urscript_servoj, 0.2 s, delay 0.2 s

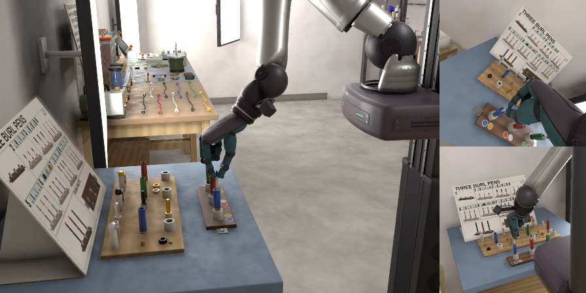R joints 25 53 49 124 48 -44 -61, 491 126 125, 5 1 -100, 100 8 5, 0, tips 16 38 125, 16 55 126, 7 44 68, -10 41 61, -21 40 55. Torso joints 818. Base. Camera 542 1093 514, -6 -95 -32, -100 7 -1
servoj([0.4341, 0.9234, 0.8631, 2.1676, 0.8292, -0.7708, -1.0562])
rq_move(255)
set_thumb([0.016, 0.038, 0.125])
set_index([0.016, 0.055, 0.126])
set_middle([0.007, 0.044, 0.068])
set_ring([-0.010, 0.041, 0.061])
set_little([-0.021, 0.040, 0.055])
set_torso([0.818])
set_base([0.000, 0.000, 0.0000])

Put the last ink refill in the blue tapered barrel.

servoj([0.4255, 0.9754, 0.8448, 2.1605, 0.7719, -0.8019, -1.0298])
set_thumb([0.016, 0.043, 0.123])
set_index([0.017, 0.049, 0.124])
